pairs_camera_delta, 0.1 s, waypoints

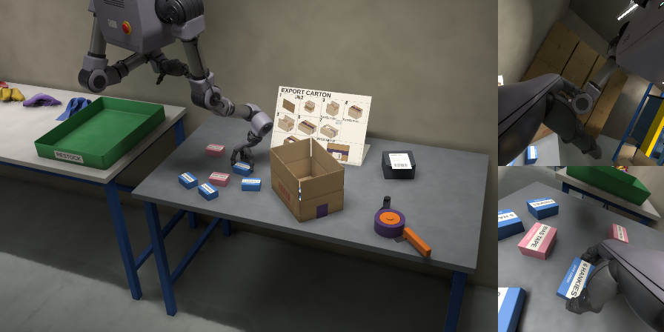R -24 5 2308, 7 96 26, -81 -10 57, 70, tips 14 6 124, 24 91 125, 5 91 125, -11 40 62, -27 38 57. L -315 -359 2134, -4 68 -73, -87 34 36, 96, tips 15 12 123, 26 -104 125, 5 -107 125, -16 -107 121, -40 -102 103. Base. Camera 2043, -7 -84 -54

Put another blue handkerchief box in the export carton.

R: position x=-1 y=-8 z=-5 rotation rx=-0.2 ry=+0.5 rz=+0.0 grip=-14 thumb thumb_x=+3 thumb_y=+21 thumb_z=-1 index index_x=-1 index_y=-12 index_z=+0 middle middle_x=+0 middle_y=-12 middle_z=-1 ring ring_x=+0 ring_y=+0 ring_z=-1 little little_x=+0 little_y=+0 little_z=-2 | L: position x=+1 y=+0 z=+0 rotation rx=+0.0 ry=-0.1 rz=+0.3 thumb thumb_x=+0 thumb_y=+0 thumb_z=+0 index index_x=+0 index_y=-2 index_z=-1 middle middle_x=+0 middle_y=+0 middle_z=+0 ring ring_x=+0 ring_y=+1 ring_z=+1 little little_x=+0 little_y=+0 little_z=+0 | base forward=+0 left=+0 turn_left=+0.0
